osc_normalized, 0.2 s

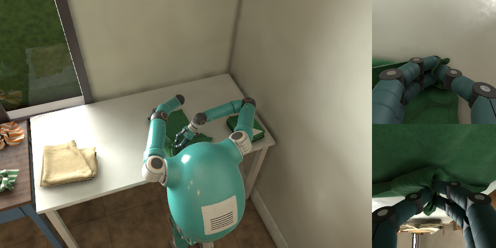R 357 8 50, -1 63 -78, -100 -2 0, 0, tips 0 -12 146, 12 6 147, -12 5 147. L 620 81 39, 17 73 -66, 96 2 27, 0, tips 0 10 145, 12 -3 147, -12 -2 145. Base. Camera -726 443 1608, 59 -27 -76, -37 -93 4

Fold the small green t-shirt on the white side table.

[0.000, -0.017, -0.006, 0.000, 0.000, 0.000, 0.95, 0.000, -0.169, 0.075, 0.000, 0.150, 0.050, 0.000, 0.163, 0.056, 0.001, -0.022, 0.000, -0.017, -0.011, 0.001, 0.94, 0.000, 0.157, 0.069, 0.000, -0.169, 0.056, 0.000, -0.150, 0.050, 0.000, 0.000, 0.000]
